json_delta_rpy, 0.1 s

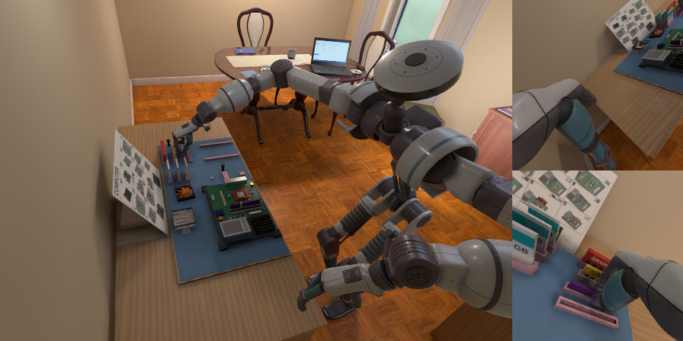R 801 -608 47, 9 -1 -100, 99 -12 9, 0, tips 22 48 152, 25 68 154, 9 55 80. L 558 415 237, -1 1 -100, -94 34 1, 119, tips 22 14 152, 30 -130 154, 6 -130 154. Base. Camera 918 674 949, -31 -72 -63, -94 33 9

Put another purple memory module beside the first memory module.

{"right": {"position": {"x": -0.2, "y": 0.4, "z": 1.5}}}
